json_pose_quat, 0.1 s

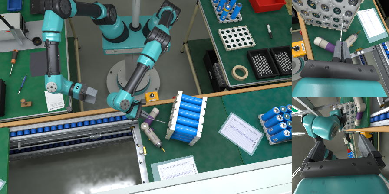R 630 -279 1074, 36 92 -19, -6 -18 -98, 94. L 730 -16 1003, 29 77 -57, 94 -34 1, 3. Camera 1180 -141 2257, -41 10 -91, 10 99 7
{"right": {"position": [0.630, -0.279, 1.074], "rotation": [0.625, -0.759, 0.138, -0.120], "gripper": 0.094}, "left": {"position": [0.730, -0.016, 1.003], "rotation": [0.262, -0.722, -0.512, -0.384], "gripper": 0.003}}

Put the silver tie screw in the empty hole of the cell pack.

{"left": {"position": [0.732, -0.008, 1.008], "gripper": 0.000}}
